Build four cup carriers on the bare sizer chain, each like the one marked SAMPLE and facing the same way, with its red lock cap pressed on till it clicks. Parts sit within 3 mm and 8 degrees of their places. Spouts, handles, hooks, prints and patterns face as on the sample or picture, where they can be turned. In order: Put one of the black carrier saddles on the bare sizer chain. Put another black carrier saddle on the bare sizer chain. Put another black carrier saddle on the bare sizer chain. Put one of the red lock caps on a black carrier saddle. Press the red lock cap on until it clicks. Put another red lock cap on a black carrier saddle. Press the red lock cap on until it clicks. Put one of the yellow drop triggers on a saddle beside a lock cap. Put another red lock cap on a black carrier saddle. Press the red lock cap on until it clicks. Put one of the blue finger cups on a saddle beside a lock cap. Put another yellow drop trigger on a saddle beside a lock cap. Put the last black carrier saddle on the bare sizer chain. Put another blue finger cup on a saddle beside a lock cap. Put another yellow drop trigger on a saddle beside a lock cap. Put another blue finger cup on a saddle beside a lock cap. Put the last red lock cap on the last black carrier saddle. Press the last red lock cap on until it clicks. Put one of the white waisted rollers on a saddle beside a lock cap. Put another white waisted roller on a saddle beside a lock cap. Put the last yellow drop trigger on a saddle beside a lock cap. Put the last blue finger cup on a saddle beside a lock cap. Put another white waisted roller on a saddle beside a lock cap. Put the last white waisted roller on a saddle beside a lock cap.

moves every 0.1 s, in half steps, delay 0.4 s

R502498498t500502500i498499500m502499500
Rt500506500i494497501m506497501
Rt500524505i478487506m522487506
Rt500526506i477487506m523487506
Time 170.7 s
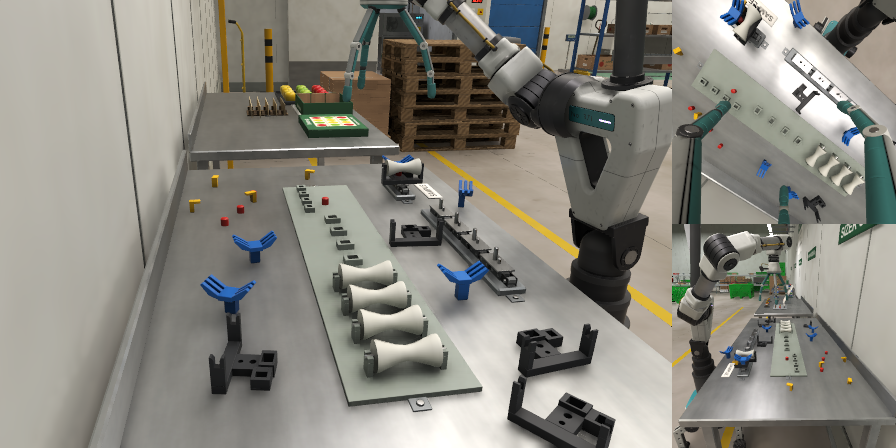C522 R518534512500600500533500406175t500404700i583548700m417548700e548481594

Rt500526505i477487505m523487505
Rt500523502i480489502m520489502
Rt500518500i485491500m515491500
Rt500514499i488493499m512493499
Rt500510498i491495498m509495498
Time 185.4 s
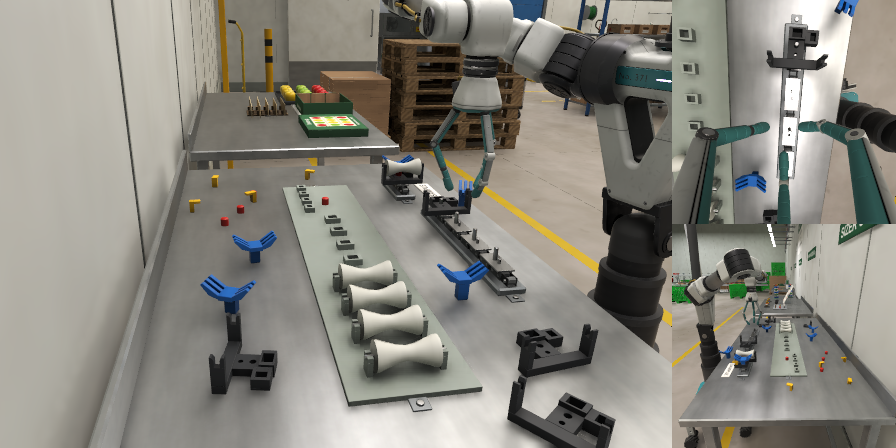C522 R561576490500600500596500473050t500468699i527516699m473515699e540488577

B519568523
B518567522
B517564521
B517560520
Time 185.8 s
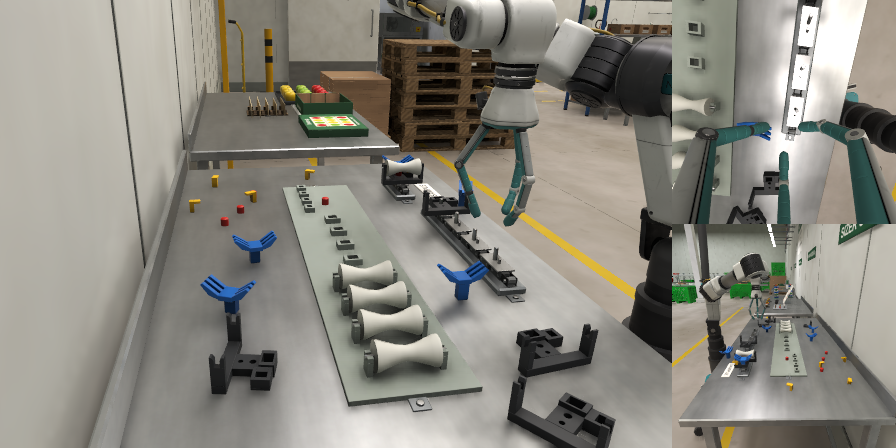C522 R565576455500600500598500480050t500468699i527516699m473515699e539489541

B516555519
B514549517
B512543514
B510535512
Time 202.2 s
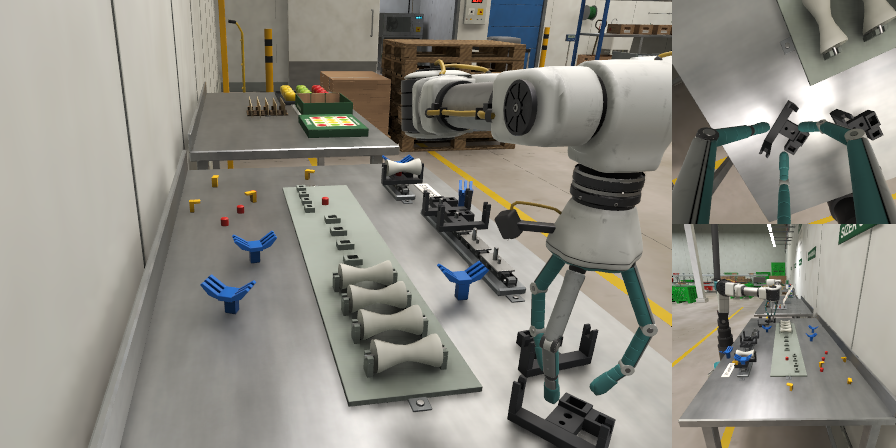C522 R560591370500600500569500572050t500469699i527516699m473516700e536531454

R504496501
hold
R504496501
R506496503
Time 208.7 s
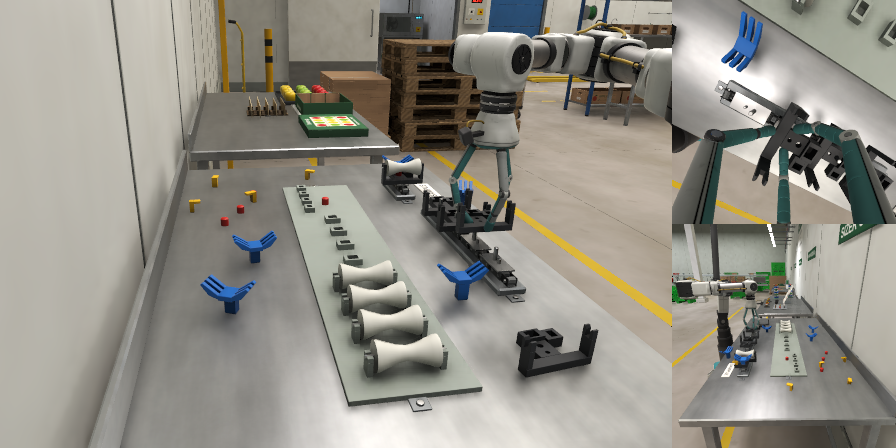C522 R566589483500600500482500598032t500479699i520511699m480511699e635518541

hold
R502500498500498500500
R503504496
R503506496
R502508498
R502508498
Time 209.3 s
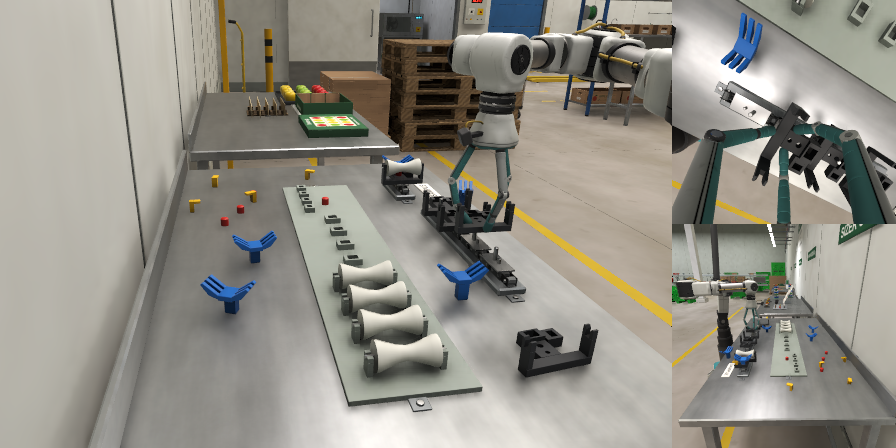C522 R566589483500600500482500598032t500479698i520511699m480511699e634518541

R502510498
R502514498
R500518498
R500520498i488496497m514496496
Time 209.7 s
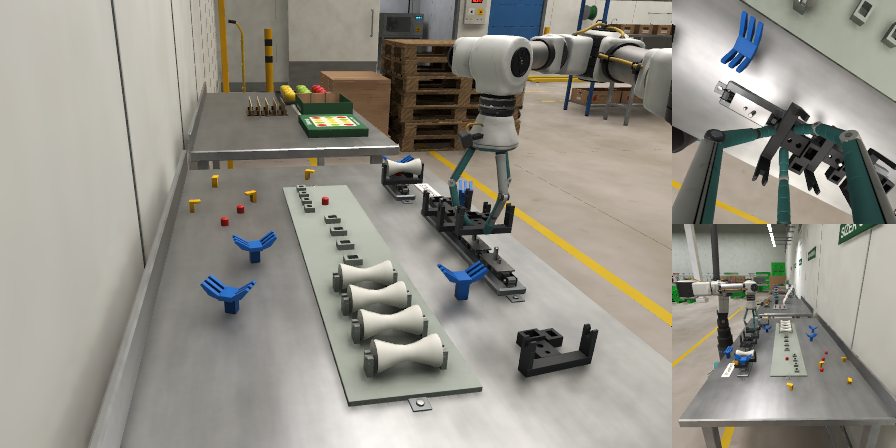C522 R566590483500600500481500598032t500479698i520511699m480511699e634518541

R500522498502500500500
R500520498i488495497
R501516496
R501510496t500504499
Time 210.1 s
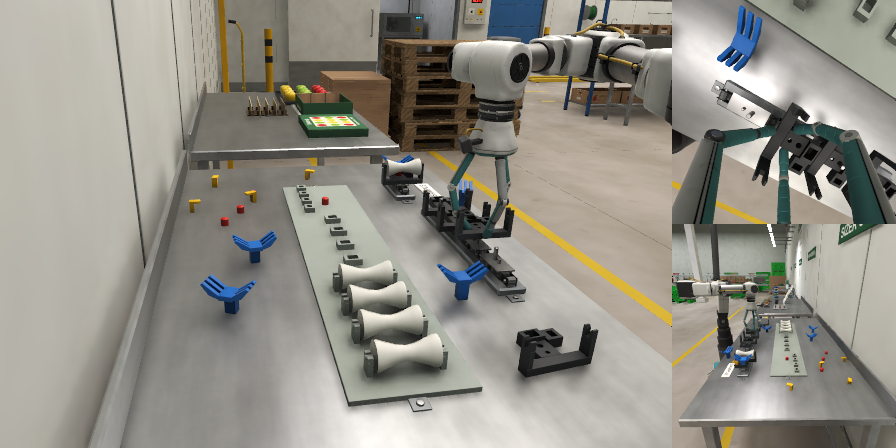C522 R566593483500600500481500598032t500480698i520512699m480511699e634518541

hold
hold
hold
Rm514497496
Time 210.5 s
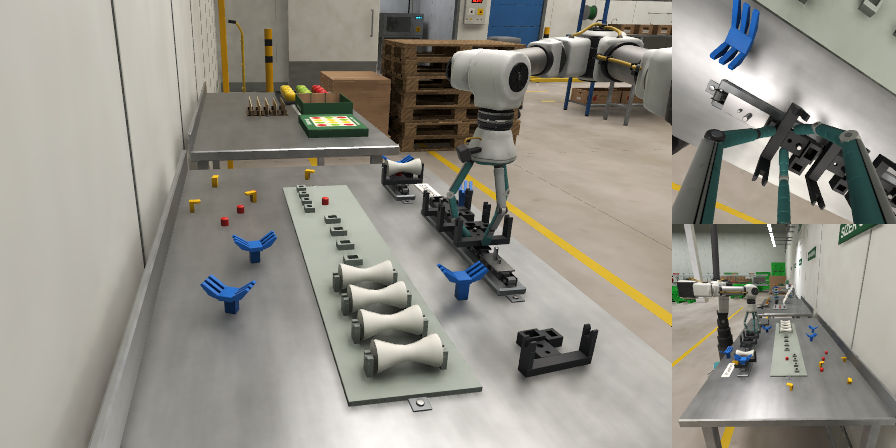C522 R566596483500600501481499598032t500480698i520512699m480511699e633518541

hold
Rt500503499i491496498m510497497
R500498498500498500500t500501500i497499499m504499499
Rt500499500i501500500m499500500
Rt500498500i501501500m499500500
R502494498500500500500t500498500i502501500m499501500
R502478498t500497500i502501500m499501500e504506501
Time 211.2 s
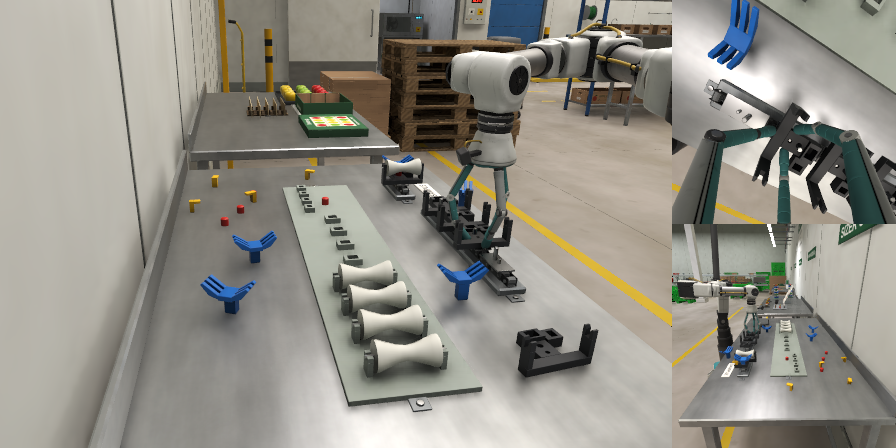C522 R566597483500600501481499598032t500480698i520512699m480512699e633518541

R502452498t500496500i503502500m497502500e506504501
R502418498t500496500i502501500e504502501
R502392498t500497501i502501500e498496500
R502392498t500497501e498494502
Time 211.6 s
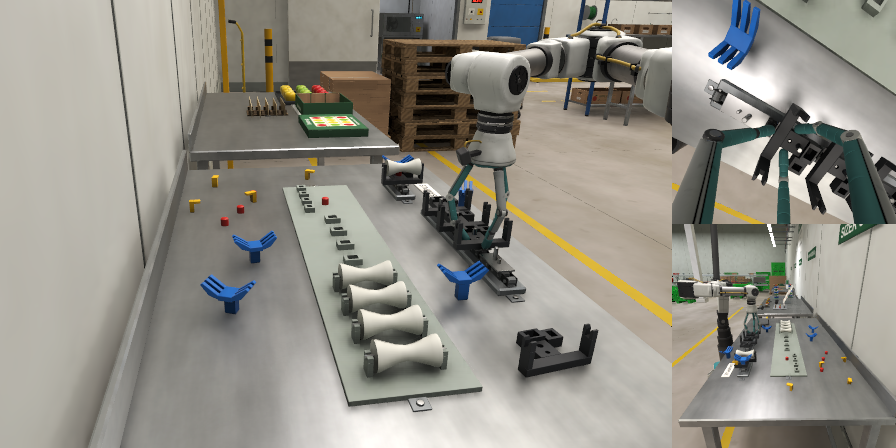C522 R566597483500600501480499598036t500477698i522513699m477513700e633518541

R502410498498500500500
R502442498
hold
hold
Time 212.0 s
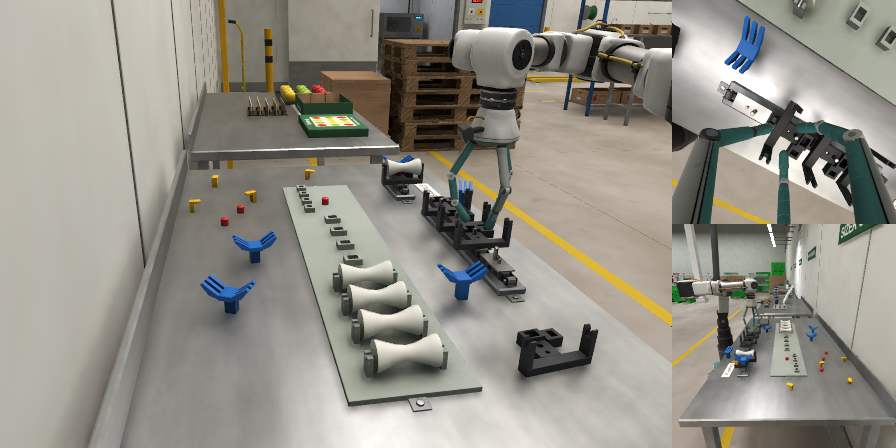C522 R566585483500600501481499598044t500473699i525514699m475514700e633518541

hold
hold
hold
B499499500
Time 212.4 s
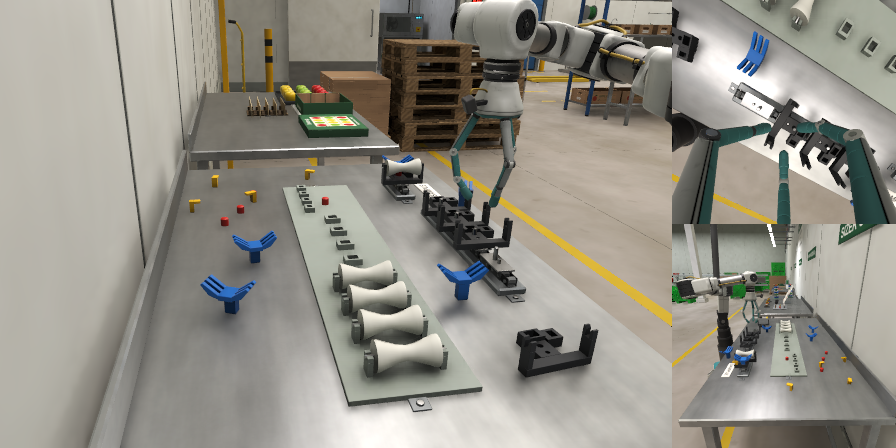C522 R566576483500600500481500598045t500471699i525515699m475514700e633517541

B497495501
B495489502
B492482503
B489475504
B486469505
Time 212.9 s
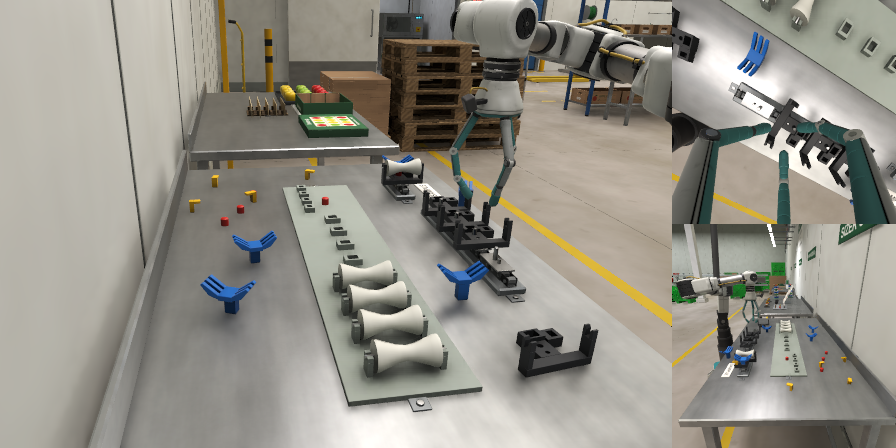C522 R566576483500600500481500598045t500471699i525515699m475514700e633517541

B483464506
B481459507
B479455508
B477451508
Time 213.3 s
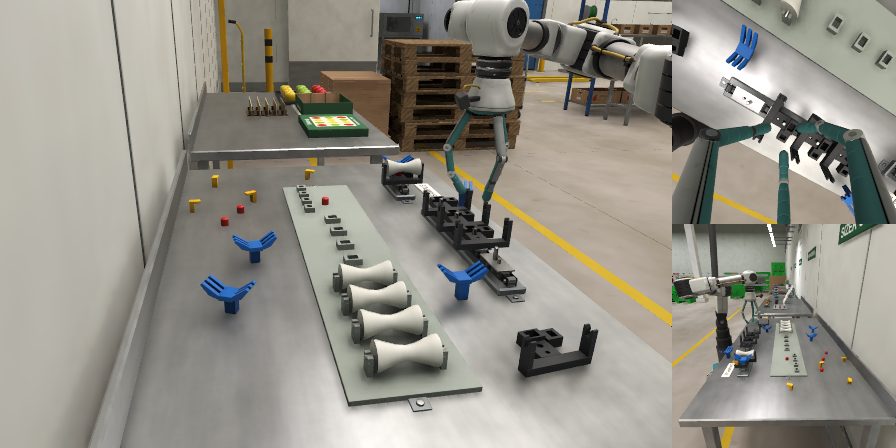C522 R564576491500600500480500598045t500471699i525515699m475514700e630517548

B475446509
B474442510
B472439510
B471437510
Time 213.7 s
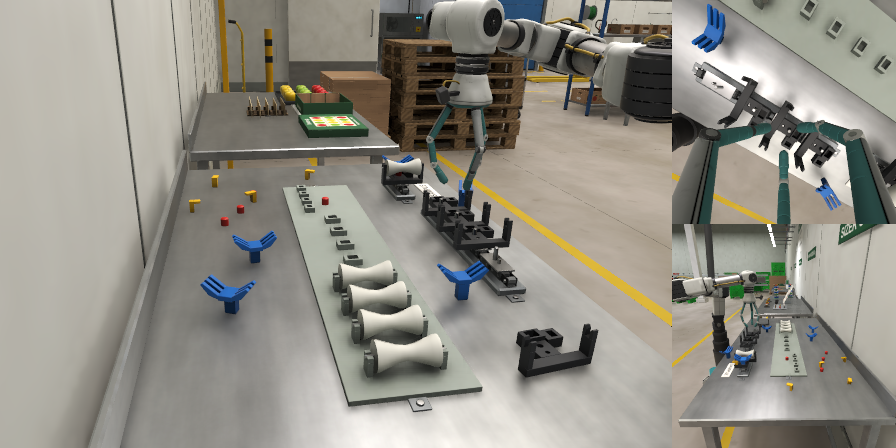C522 R559576509500600500478500597045t500471699i525515699m475514700e624517566

B470435511
B470434512
B469433512
B469433511
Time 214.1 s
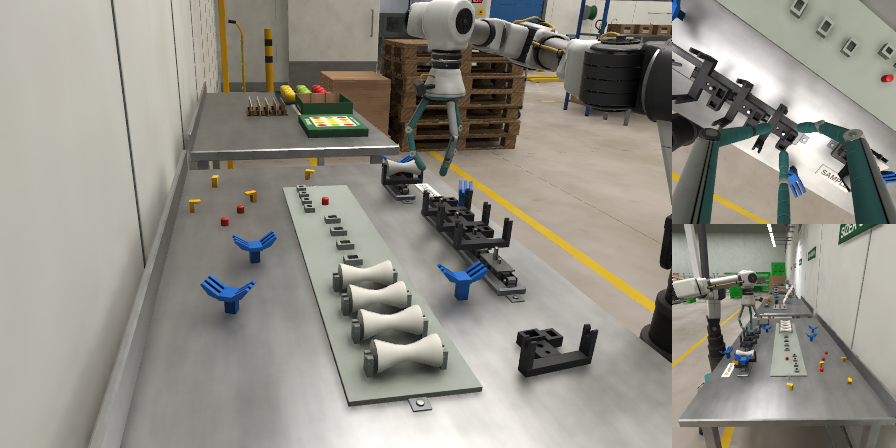C522 R551576532500600500475500597045t500471699i525515699m475514700e615517591

B469433511
B470434511
B471435511
B472438510
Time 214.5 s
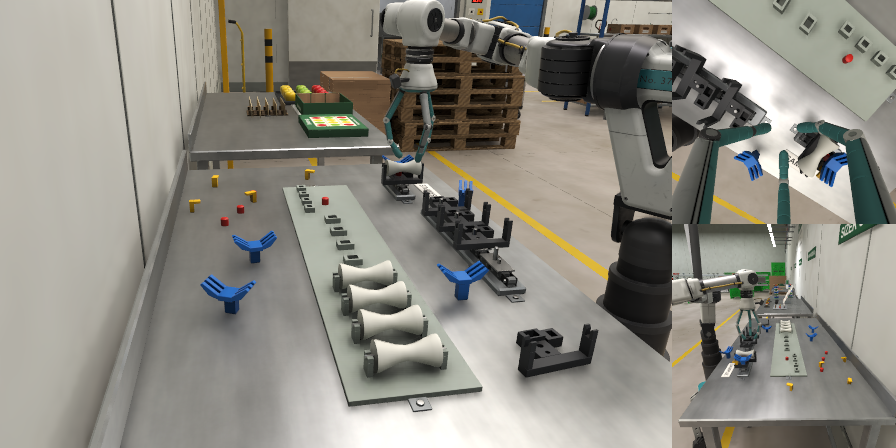C522 R541576559500600500471500596045t500471699i525515699m475514700e604517619

B473441510
B474444509
B475447509
B477451508
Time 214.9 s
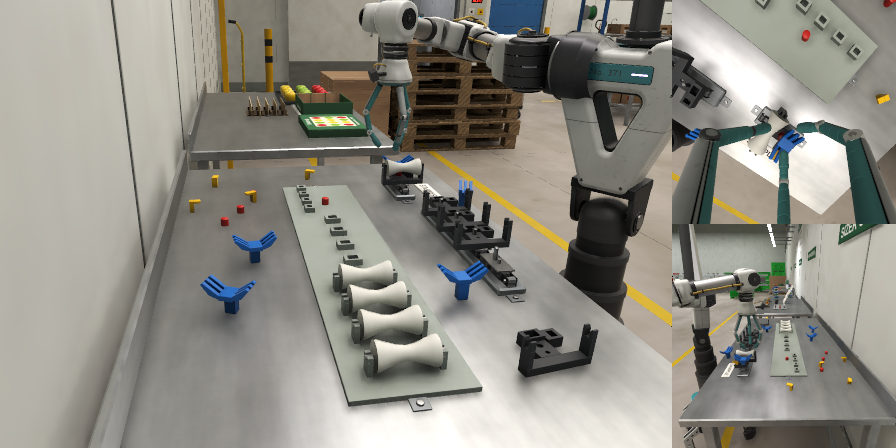C522 R531576585500600500468500595045t500471699i525515699m475514700e591517648

B480456508
B483462507
B485467505
B487473504
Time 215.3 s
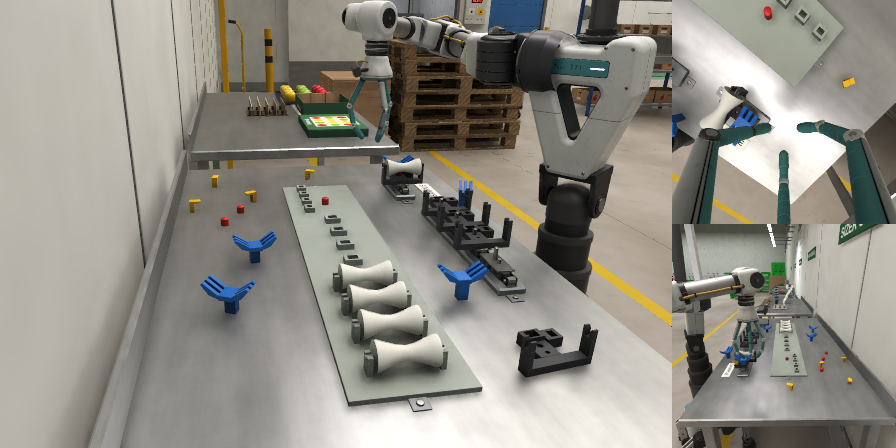C522 R522576607500600500466500594045t500471699i525515699m475514700e580517672

B490478504
B492484503
B495490502
hold
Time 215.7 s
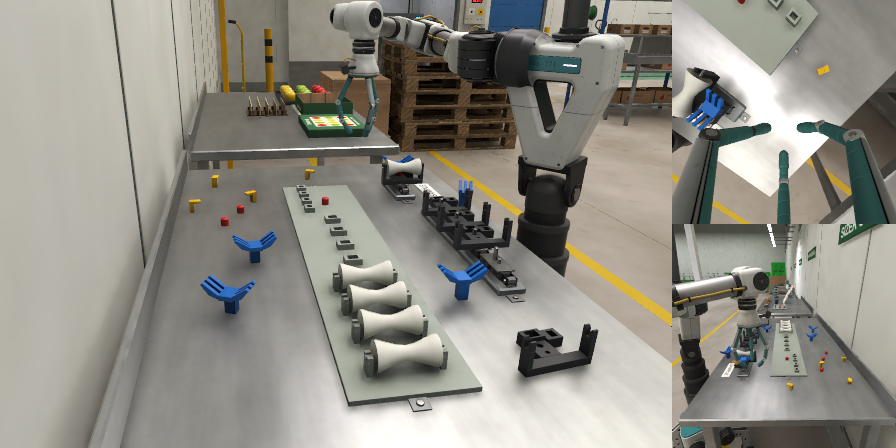C522 R515576622500600500464500593045t500471699i525515699m475514700e571517688

hold
R501498494m501500500 B500500500
R491500482500502500500t500505500i496498500m505498500
R474502465500504500500
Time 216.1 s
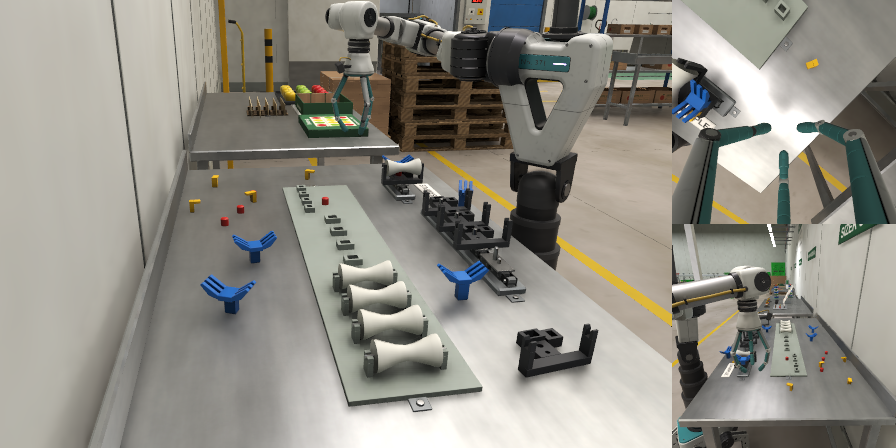C522 R513576627500600499463501593045t500471699i525515699m475514700e568517695

R451506434500506500500t500505500i496498500m504497500
R431508407500510500500t500505500i496498500m504497500e365500458
R420510389500514500500i496498500e344506442
R416512378500516500500t500502499i497498499m504498499e336516427
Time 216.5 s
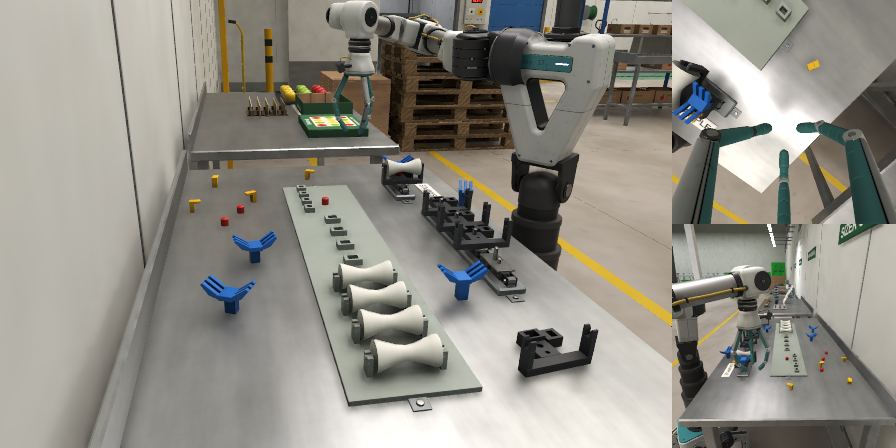C522 R512576625500600500464500593040t500474699i523514699m477513700e567517695

R415512373500518502500t500506498i492495498m509495497
R415512373500520502500t500500501i499499500m501500500
R415514373500522502500t500499501m498501501
R417516374500522502500
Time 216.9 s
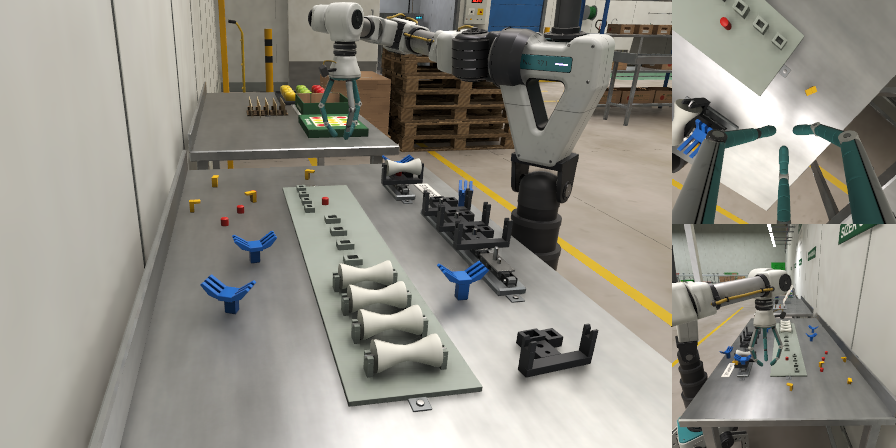C522 R502577612501600500469500595029t500480699i518511699m482510700e548516690

R417518374500522502500i502501501
R416520376500524502500
R416522376500524502500
R416526376500524502500
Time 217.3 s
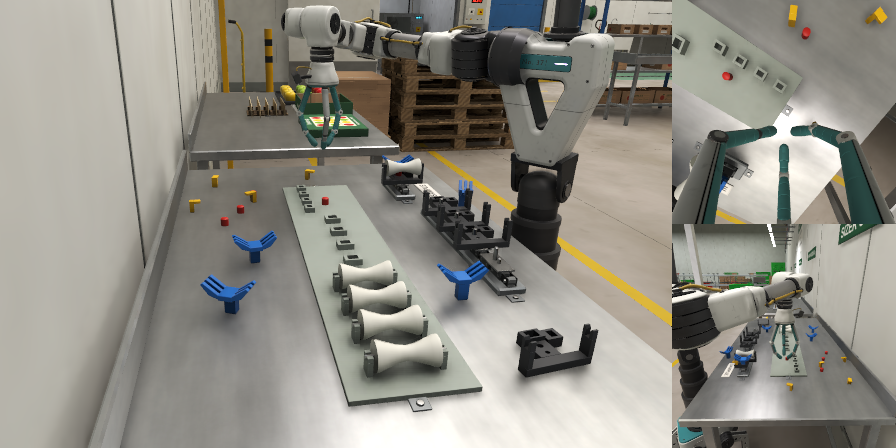C522 R488580593501600500479500598025t500481700i516509699m484509699e524519676

R418526376500524502500
R418528378500522502500e437522375
R418530378500522502500e446518377
R416530378500520502500
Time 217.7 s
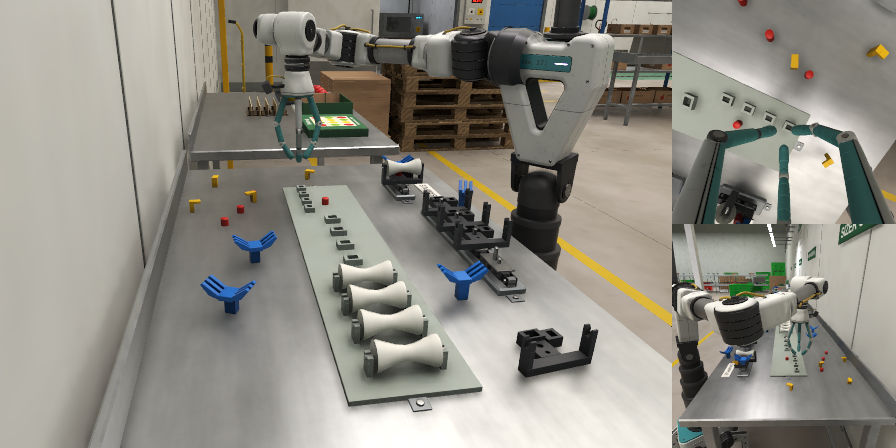C522 R474583573501600500492500600027t500480699i517510700m483510699e506524657

R416532378500520502500
R417534380500518502500
R419536382499516504500
R422534387499514504500
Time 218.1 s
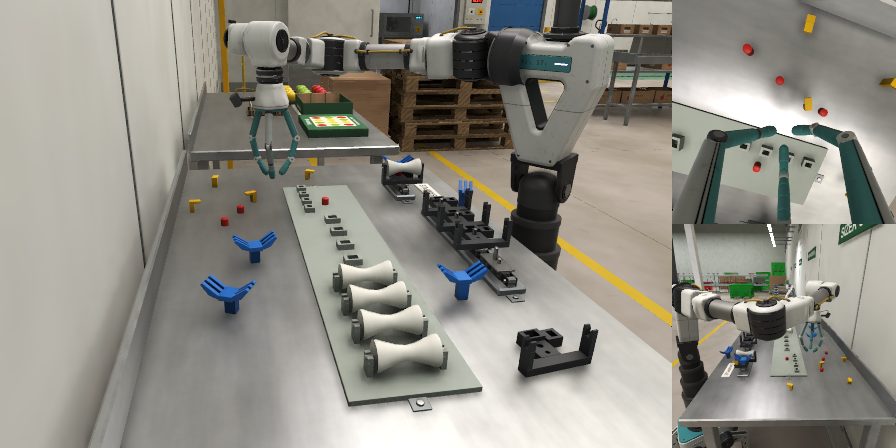C522 R460588554501600501504499600027t500480699i517510700m483510699e495528637

R435528405499512504500
R452520427
R473512457
hold
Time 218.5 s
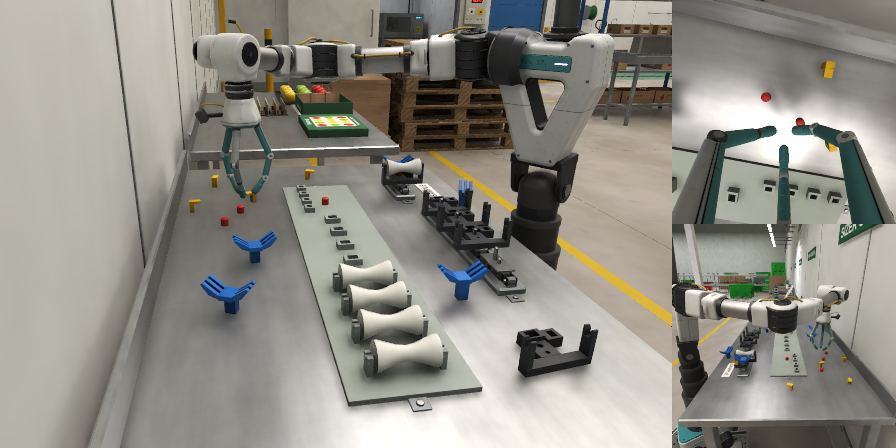C522 R447594535501600501514499599027t500480699i517510700m483510699e489531616

R497500493
hold
hold
hold
